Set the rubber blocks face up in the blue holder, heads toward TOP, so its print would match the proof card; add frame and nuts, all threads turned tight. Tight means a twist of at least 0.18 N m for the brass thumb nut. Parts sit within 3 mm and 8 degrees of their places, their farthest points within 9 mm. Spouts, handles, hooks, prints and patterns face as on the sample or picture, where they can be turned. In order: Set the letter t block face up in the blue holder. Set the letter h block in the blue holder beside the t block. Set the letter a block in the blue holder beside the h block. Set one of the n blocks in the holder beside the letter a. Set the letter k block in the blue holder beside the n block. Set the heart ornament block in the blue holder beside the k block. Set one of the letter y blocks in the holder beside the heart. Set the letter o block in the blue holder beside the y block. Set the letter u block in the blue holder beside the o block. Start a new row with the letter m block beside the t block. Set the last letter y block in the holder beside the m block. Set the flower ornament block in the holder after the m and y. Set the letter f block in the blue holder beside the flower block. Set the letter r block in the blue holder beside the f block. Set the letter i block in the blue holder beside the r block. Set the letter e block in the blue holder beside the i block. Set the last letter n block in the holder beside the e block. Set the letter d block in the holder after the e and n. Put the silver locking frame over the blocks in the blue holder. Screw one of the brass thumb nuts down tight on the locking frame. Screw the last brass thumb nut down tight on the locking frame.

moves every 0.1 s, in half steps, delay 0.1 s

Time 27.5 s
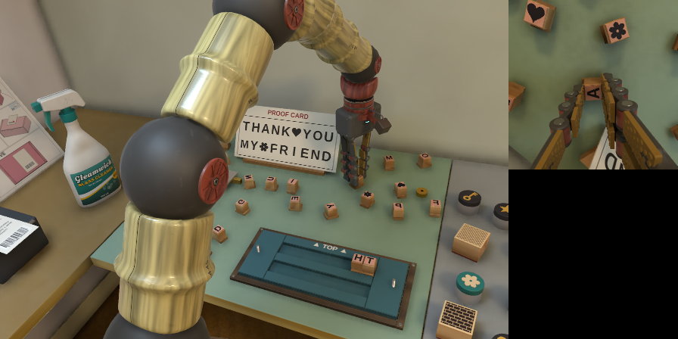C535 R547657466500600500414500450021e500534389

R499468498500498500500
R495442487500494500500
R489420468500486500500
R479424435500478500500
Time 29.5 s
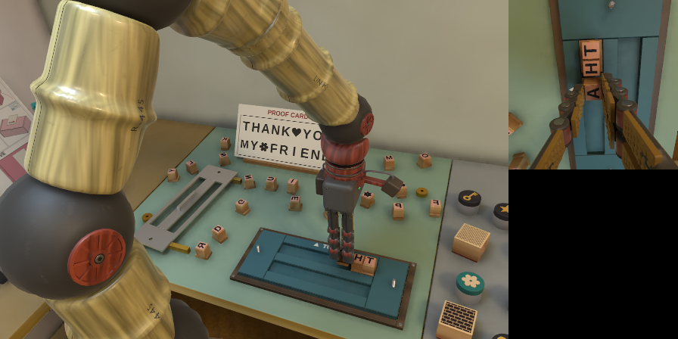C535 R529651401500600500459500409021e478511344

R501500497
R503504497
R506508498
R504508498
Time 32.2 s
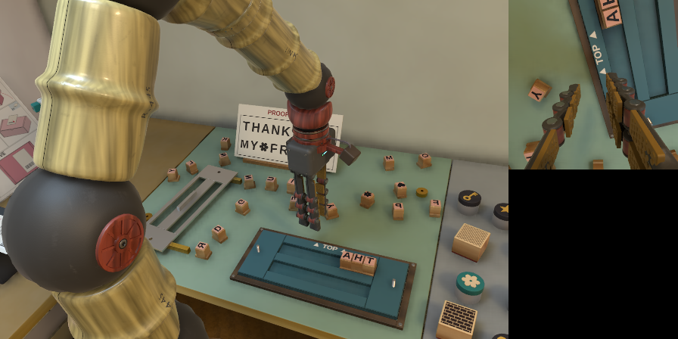C535 R516645422501600499436500423032e475511349

R423498611503544501500
R423498611503546501500
R424498612503546501500
R425500612503544501500
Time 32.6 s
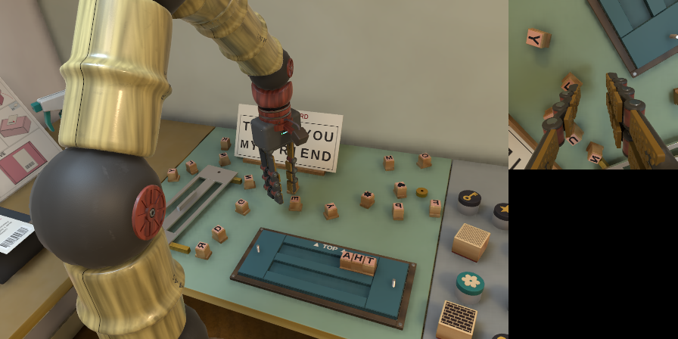C535 R501645445501600499416500446032e474514362

R425500612503542501500
R429502606503540501500
R436510596503538501500
R451520570503532501500
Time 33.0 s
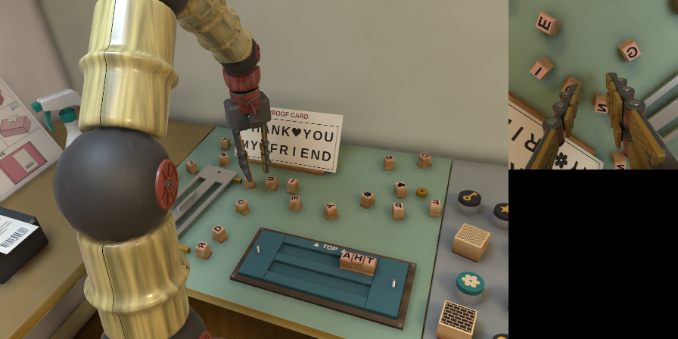C535 R486645467501600499404501472032e471520377

R473530539503524501500
R491524515503516501500
R501514502
R502500499
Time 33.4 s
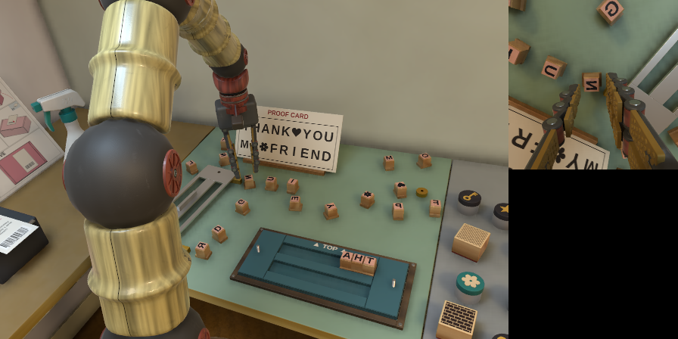C535 R481651474501600499401501488032e469525386

hold
hold
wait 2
R504498498
R506498498
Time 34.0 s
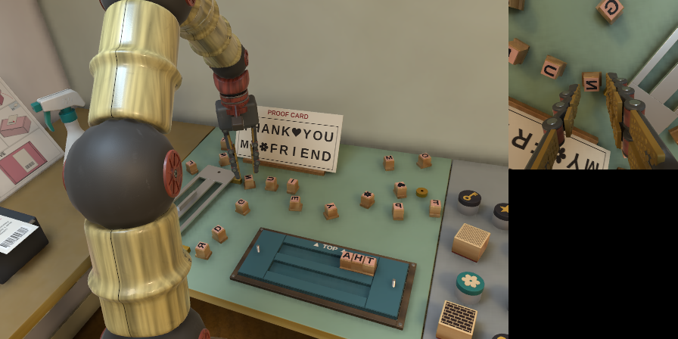C535 R481651475501600500401501488032e469525386

hold
hold
hold
R501504497
R501512497
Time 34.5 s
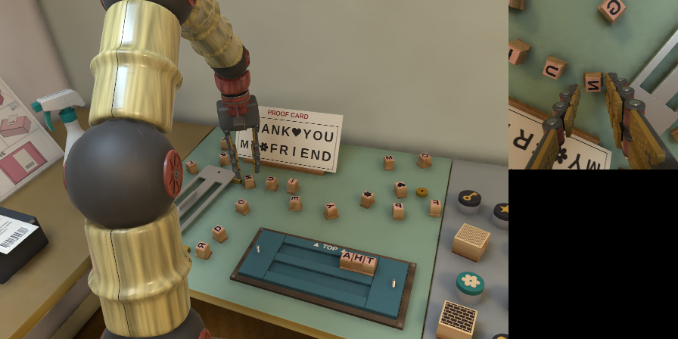C535 R481651475501600500401501488032e469525386

R501520497501502502500
R501522497
R501520497
R501516497
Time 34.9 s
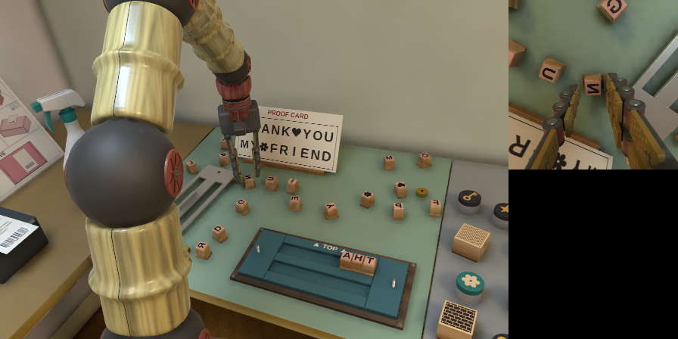C535 R481655475500600500401500489032e470526388

R501506497500500500500
R501500497
hold
hold
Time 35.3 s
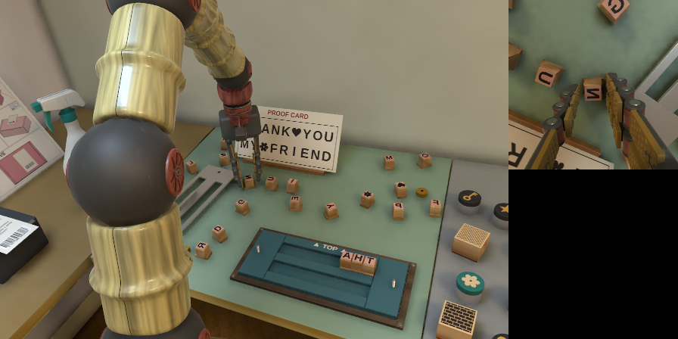C535 R481657474500600500401500489032e470527389

R501496497500500500486
hold
hold
hold
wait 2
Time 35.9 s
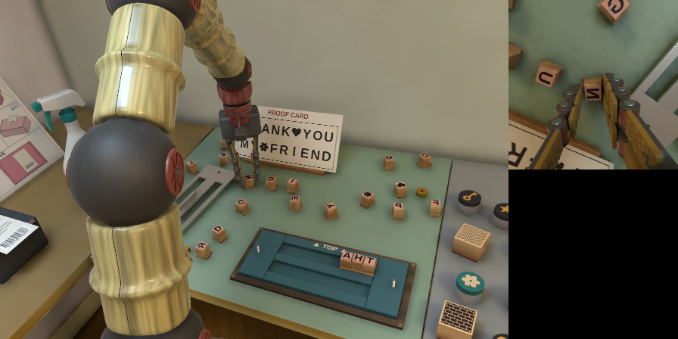C535 R481657474500600500401500489021e470527389

R502494499
R502478499
R502456495500496500500
R512430477500486500500
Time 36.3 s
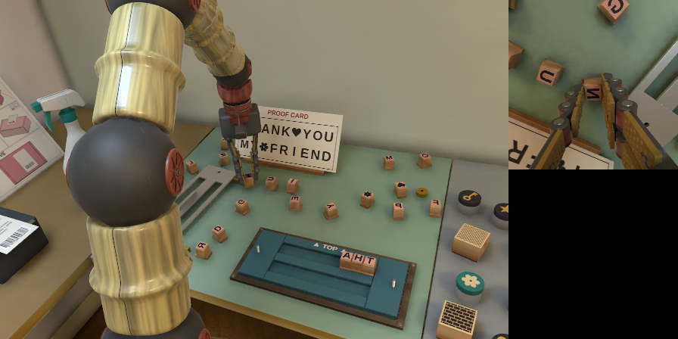C535 R481655475500600500401500488021e470527389

R526420454500474500500
R548438423500464500500
R562468396500460500500
R571492381498456501500
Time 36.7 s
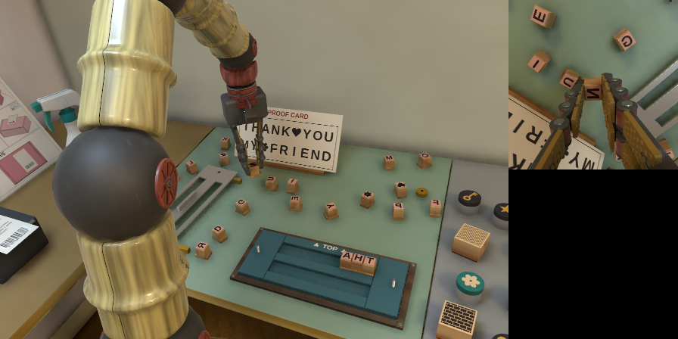C535 R487643464500600500405500470021e470519377

R573498380498454501500
R573500380498452501500
R573498378497450499500
R573498378499450498500
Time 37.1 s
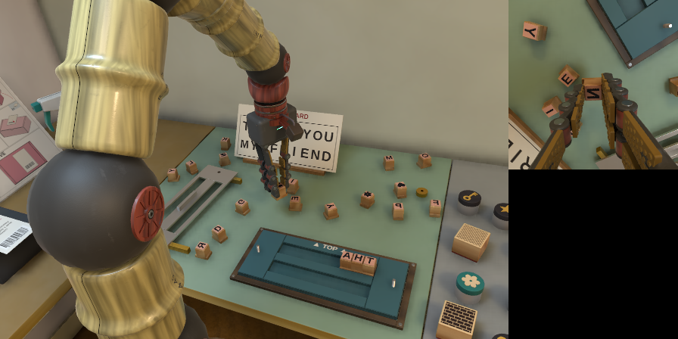C535 R502642440499600501419500441021e473513361

R573498378499452498500
R573498378497454499500
R570502382497456499500
R561518396497462499500
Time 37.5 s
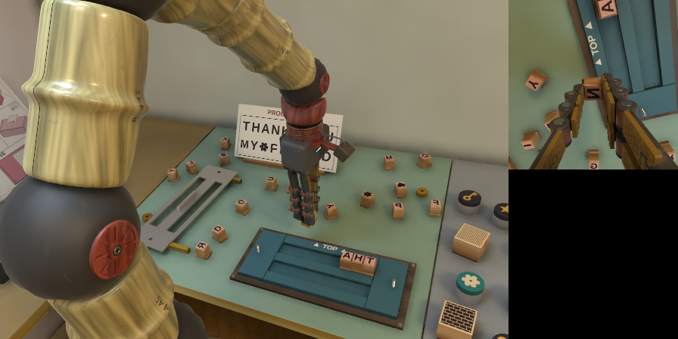C535 R516642417499600501442500418021e473510347

R548536417497468499500
R530544453497480497500
R512540482
R501524497
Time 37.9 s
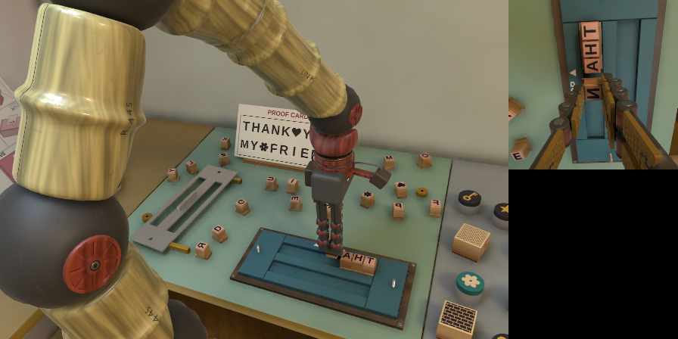C535 R525649403499600500459500409021e475510342

hold
hold
hold
R499498498
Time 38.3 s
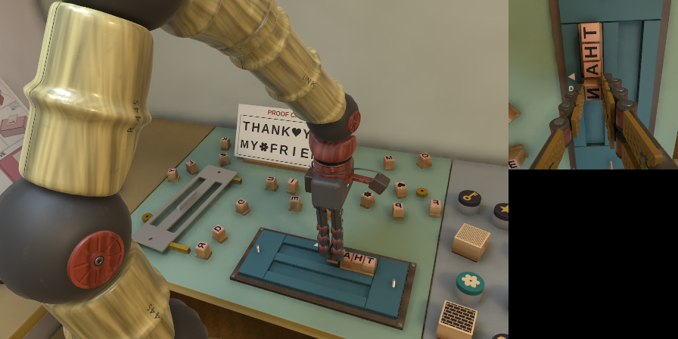C535 R525651403500600500459500409021e476511344

hold
hold
R497498499
hold
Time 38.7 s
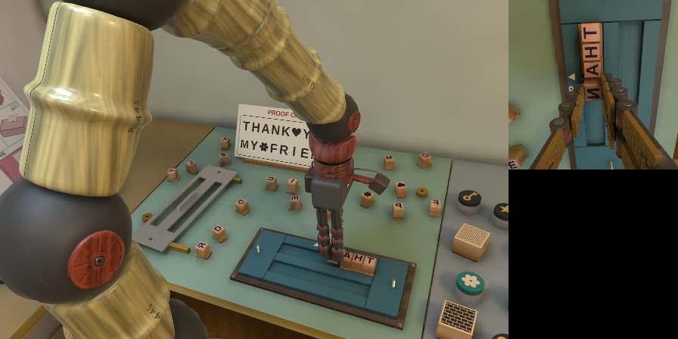C535 R525652403500600499459500409021e476511344

hold
hold
R501500497
R503504497
R503508497
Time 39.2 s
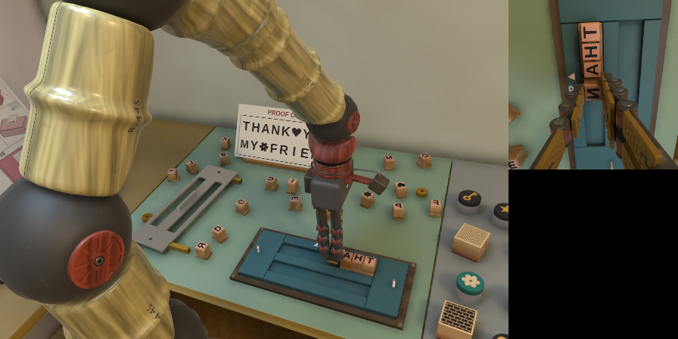C535 R525652403500600499459500409021e476511344

R502508499
R502508499
R501510497
R501510497
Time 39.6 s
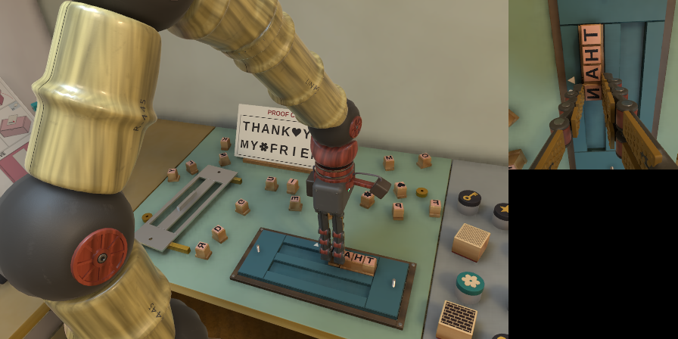C535 R525654403500600499458499409021e478512346

R499508498
hold
R499502498
hold
hold
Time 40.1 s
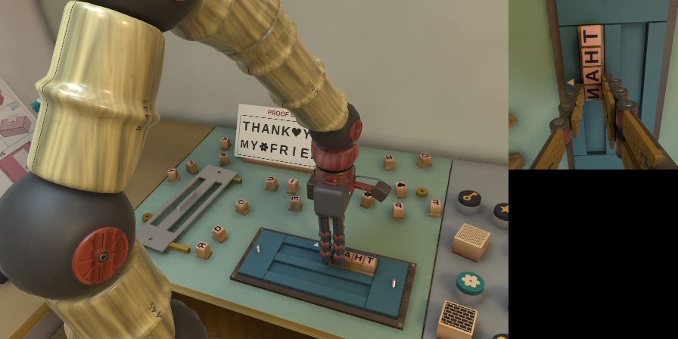C535 R526655403500600499458500409021e478512347

R499502498500500500511
hold
hold
hold
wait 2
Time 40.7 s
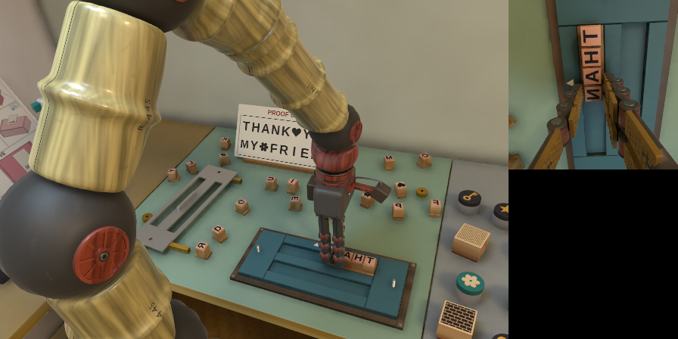C535 R526656403500600499458499409028e479512347

R499484498
R499468498
R487450514502498499500
R466444543
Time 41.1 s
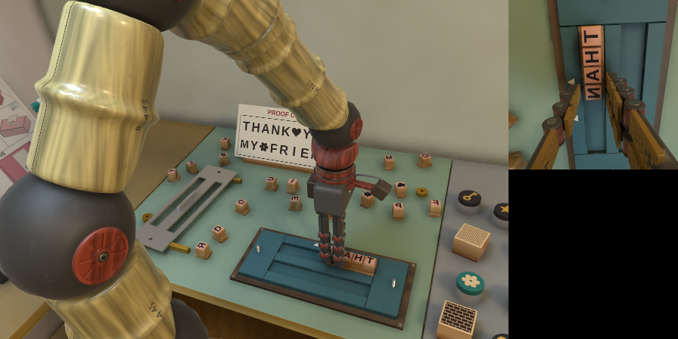C535 R526654403500600499458500409032e478512345

R443452576500498500500
R429474599500496500500
R422492609
R420498609501496502500
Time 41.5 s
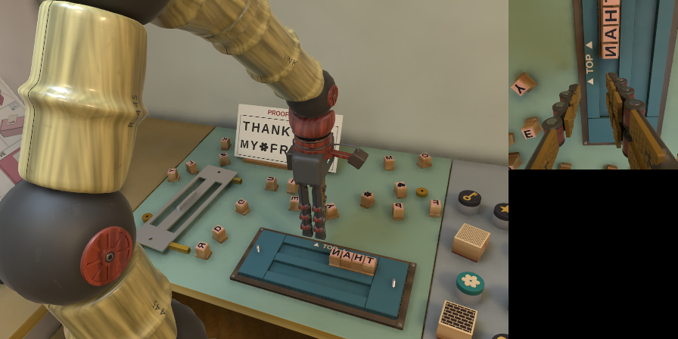C535 R516645416501600500460500408032e474510347

R420498609501496502500
R420498609501494502500
R420498609
R418498610503496503500
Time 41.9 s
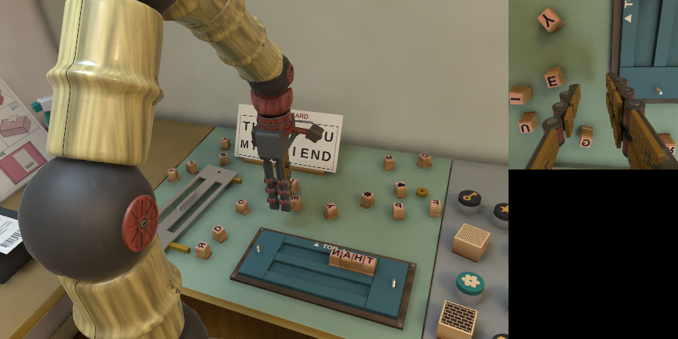C535 R500645438501600499463499407032e473513359

R418500610503496503500
R421500611503494501500
R420500609503494501500
R421498611503494501500
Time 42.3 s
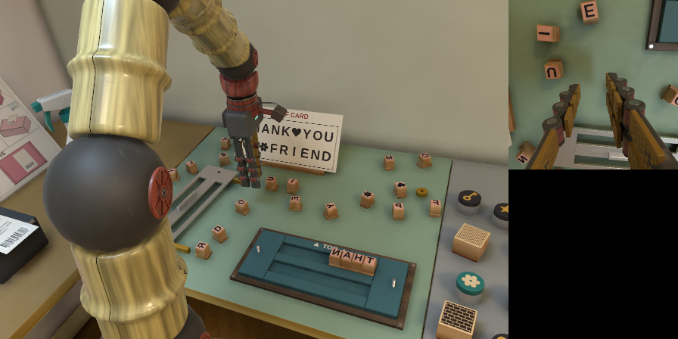C535 R484645460501600499466499406032e469518374

R420498609
R423498611501496502500
R424500612503496501500
R429500615503494501500
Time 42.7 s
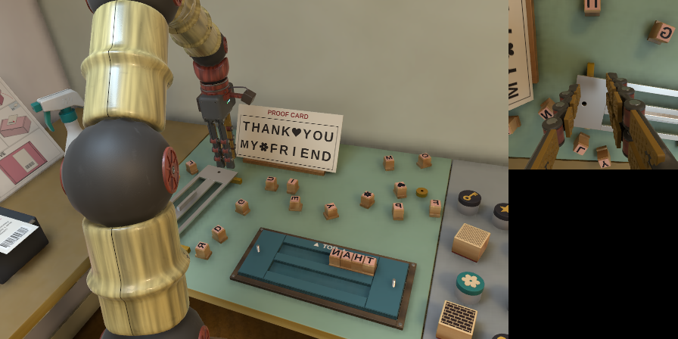C535 R468645482501600499469499405032e464526390

R446500618
R473498626503496503500
R504504622503496503500
R530512607503496501500
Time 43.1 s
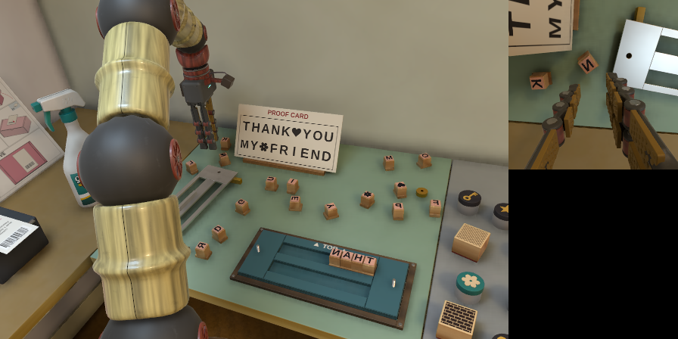C535 R457645506501600499471499404032e459540407

R537520578503496501500
R527528543
R513524514503498501500
R504512500
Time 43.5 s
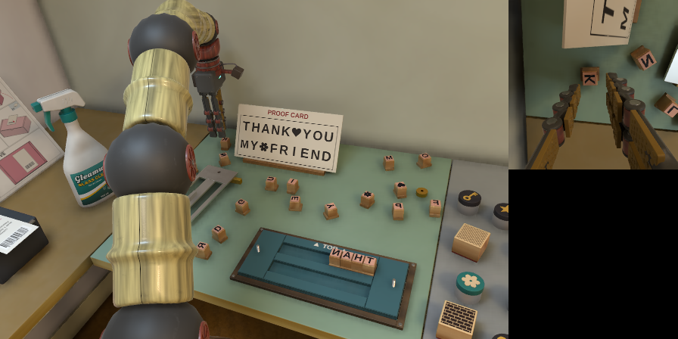C535 R462649523500600499474499403032e462555420

hold
hold
hold
hold
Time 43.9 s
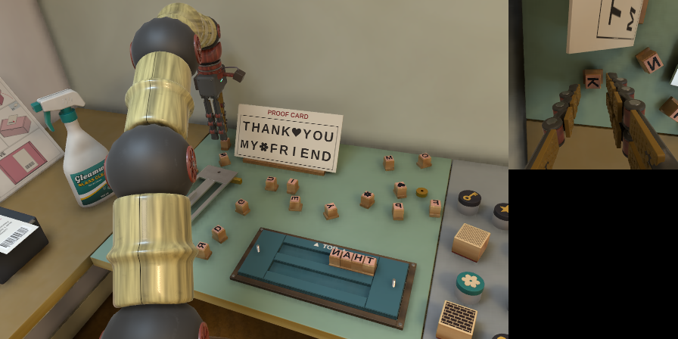C535 R462651524500600500475500403032e462556421

R503498497
hold
R503496497
hold
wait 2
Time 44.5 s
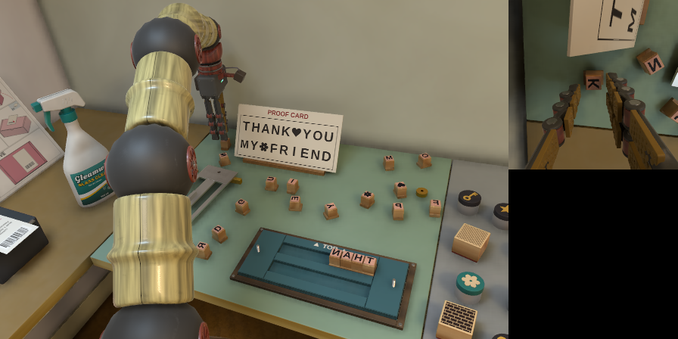C535 R462651524500600500475500403032e462556421

R505504496500502500500
R505512496500504500500
R504520494500504500500
R502520495
R502518495
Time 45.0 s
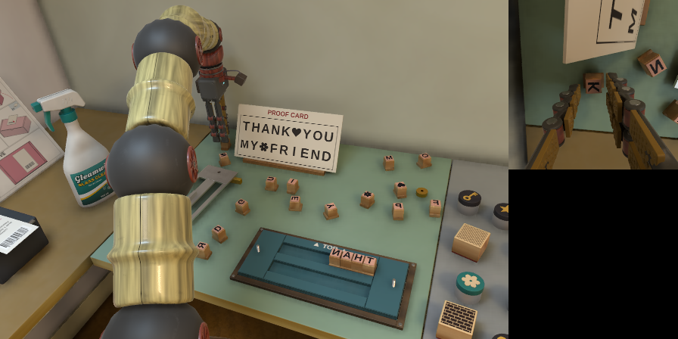C535 R463654524500600500473500404032e462557421

R503514497
R501508497
R501502497
hold
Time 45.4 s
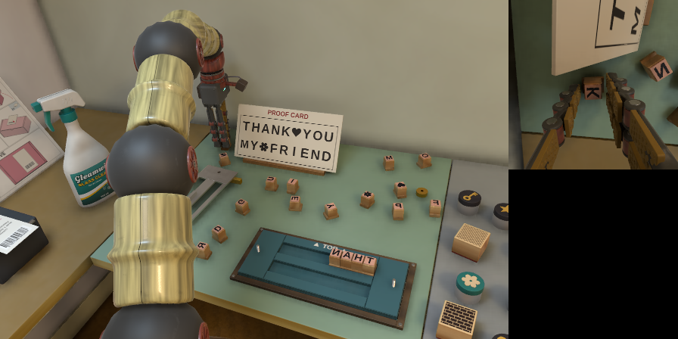C535 R463657523500600500472500404032e462558422

hold
hold
hold
R500494496
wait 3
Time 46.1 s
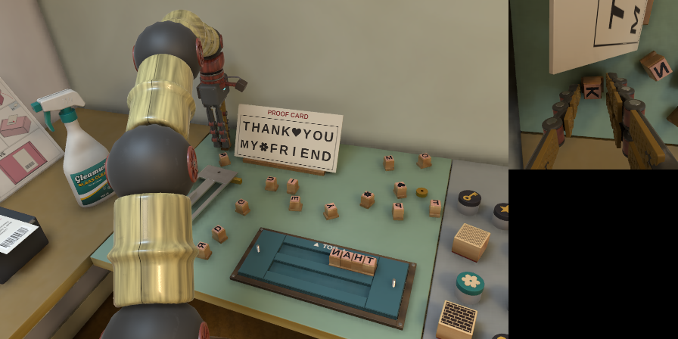C535 R463657523500600500472500404032e462558422

hold
R503496497500502500487
hold
R501496497
hold
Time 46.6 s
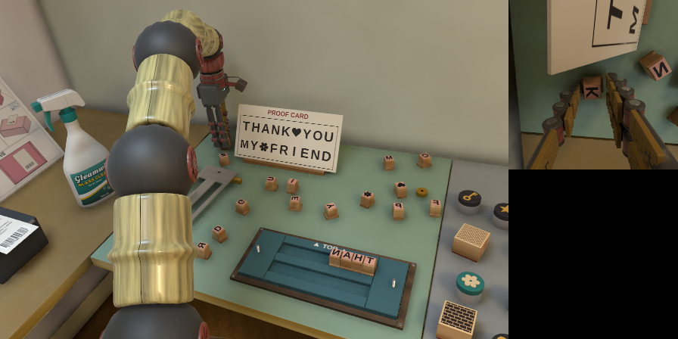C535 R463657523500600500472500404032e462558422

hold
hold
R503486497500500500497
R503468497
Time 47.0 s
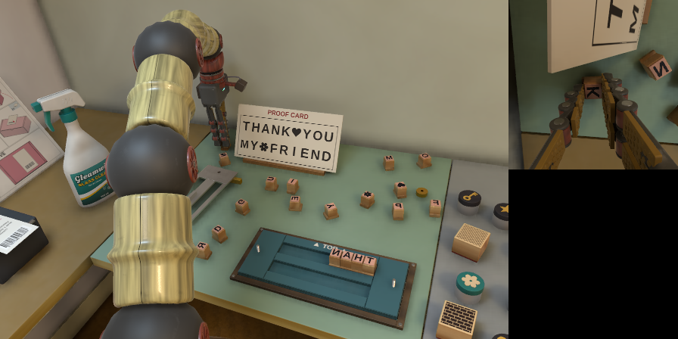C535 R463657523500600500472500404021e462558422

R497442488
R487420469
R474422437500502500500
R465450402
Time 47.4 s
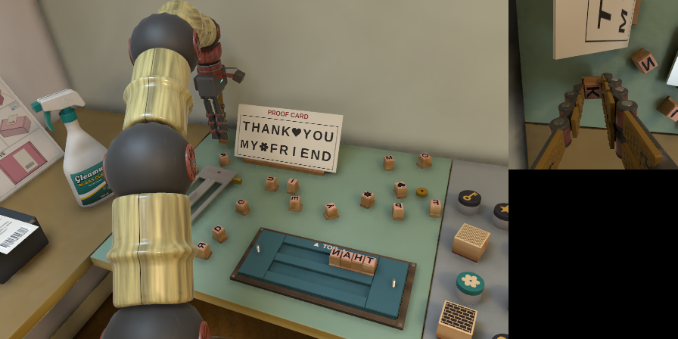C535 R462648521500600500472500404021e462552418

R480484376500504500500
R512496369
R546496372498504501500
R568496378498504501500
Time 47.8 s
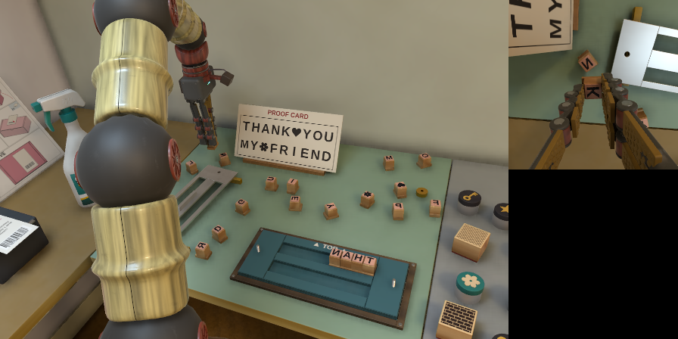C535 R458642499501600501470501405021e460534400

R577498383498506501500
R579496384
R579496384498504501500
R579496384498504501500
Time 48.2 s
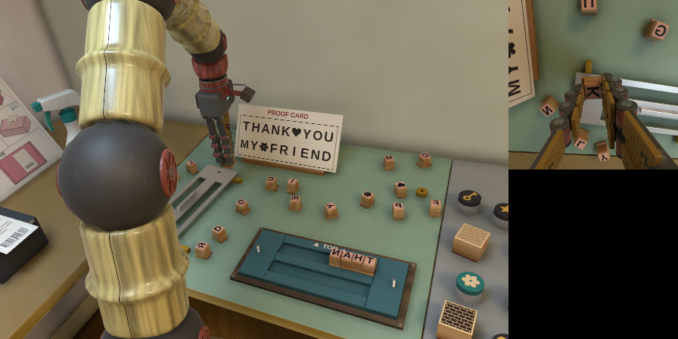C535 R472642476500600501467501406021e465522383

R579498382497506499500
R579496384
R579498384497504499500
R579496384497504499500
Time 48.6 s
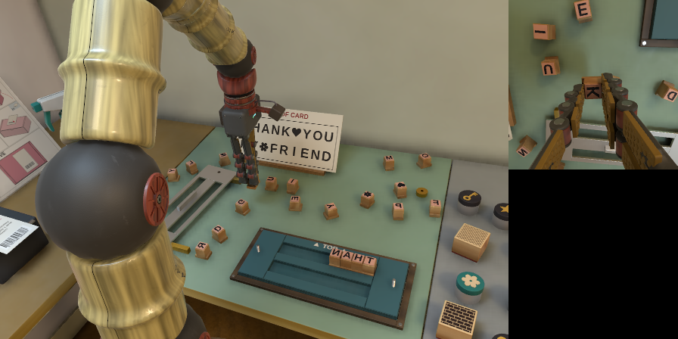C535 R487642453500600501464501407021e470515366

R579496384497504499500
R579496384497504499500
R579498384497504499500
R580498386499504498500
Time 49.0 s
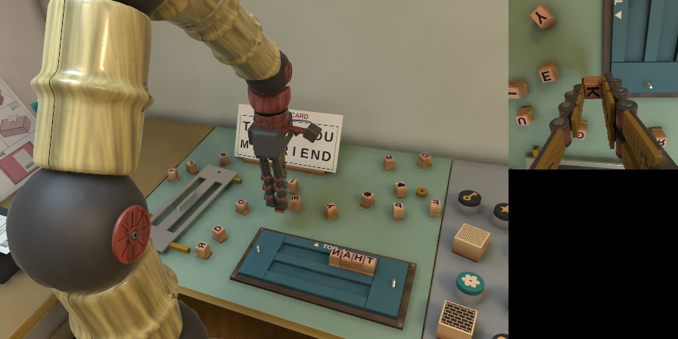C535 R502642430499600501461500408021e471511351

R573506395
R562522409497502499500
R543536436
R522540469497502497500
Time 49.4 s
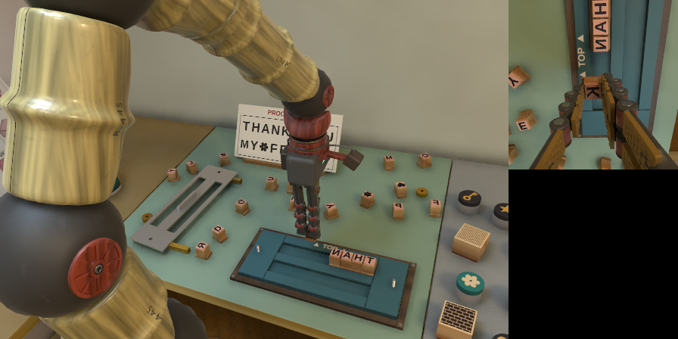C535 R516644409499600501459501409021e471510341

R508530492
R502516499
hold
hold
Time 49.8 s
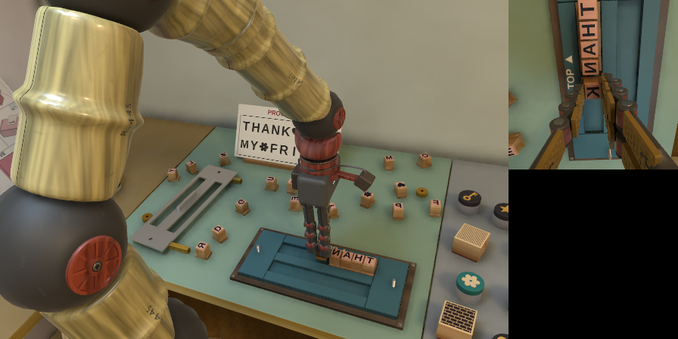C535 R519651405500600500459500409021e474511343

hold
hold
hold
R498498501
hold
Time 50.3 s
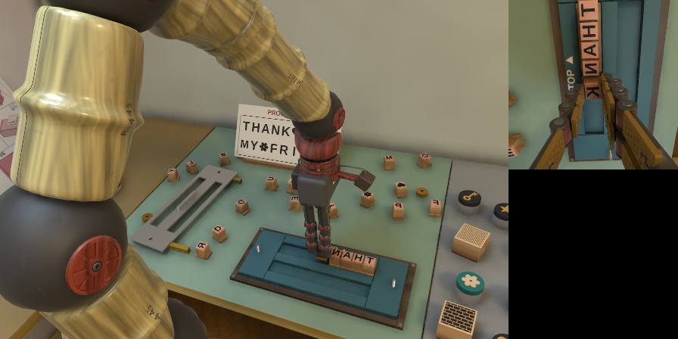C535 R519651405500600500459500409021e474511343

hold
hold
R501500497
R503504497
R503508497
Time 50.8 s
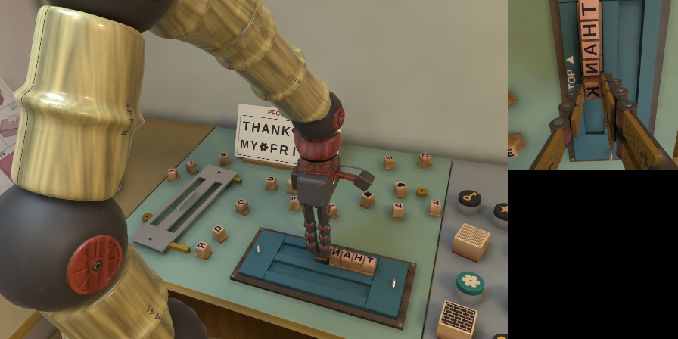C535 R519651405500600500459500409021e474511343

R504508498
R504510498
R501510497
R501510497
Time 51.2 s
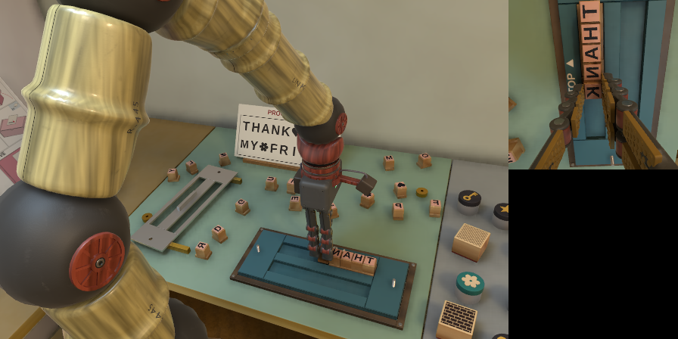C535 R520654405500600500459500409021e475512345

R499508498
hold
hold
hold
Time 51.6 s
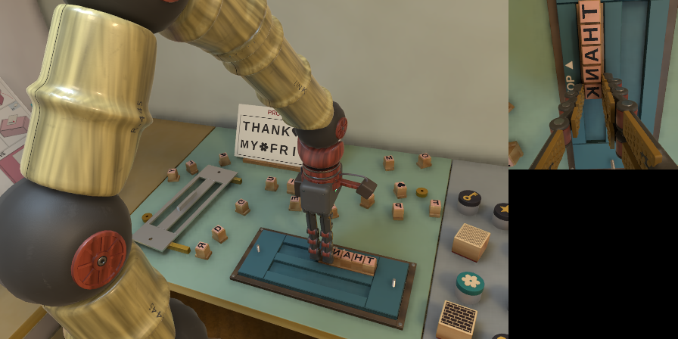C535 R520655405500600500459500409021e476512346

R499500498500500500511
hold
hold
hold
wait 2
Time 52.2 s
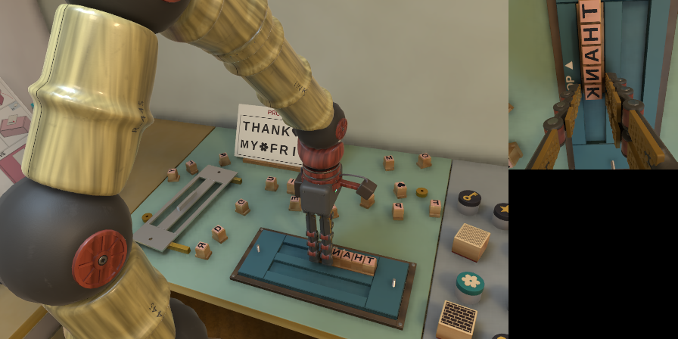C535 R520656405500600500459500409032e476512346

R499492498
R499474498
R506454504500496500500
R535446531500490500500
